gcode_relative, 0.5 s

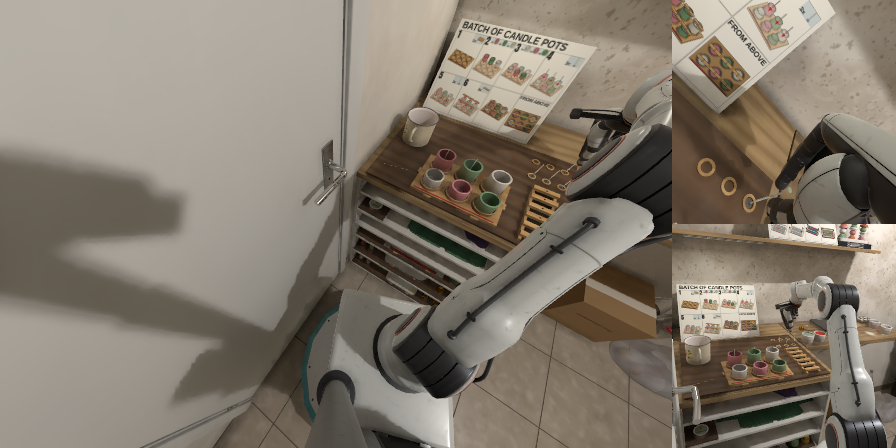R 703 -478 85, -2 -27 -96, 92 -38 9, 3, tips 21 49 177, 22 84 179, 9 62 105, -14 57 94, -30 55 84. Camera 8 169 578, 50 11 -86, 21 -98 0

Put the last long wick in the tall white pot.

G91 G1 X-0.4 Y0.2 Z-1.0 A0.0 B0.0 C0.0 S0.0
M100 (thumb) 0.0 4.9 0.0
M100 (index) 1.2 -6.3 0.0
